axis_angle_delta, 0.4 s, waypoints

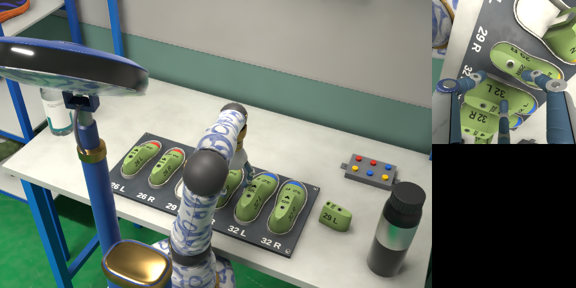R 317 -2 96, 0 1 -100, 100 -1 0, 69, tips 0 -42 146, 37 21 147, -37 21 147. Base. Camera -656 -405 1156, 69 32 -65, 42 -91 1

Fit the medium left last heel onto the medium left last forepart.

position: 1.1 -4.9 2.2; rotation: -0.17 0.02 0.99 12.1; gripper: 7.9; thumb: 0.0 -0.4 0.0; index: 0.4 0.3 0.0; middle: -0.4 0.2 0.0
base: 0.0 0.0 0.0
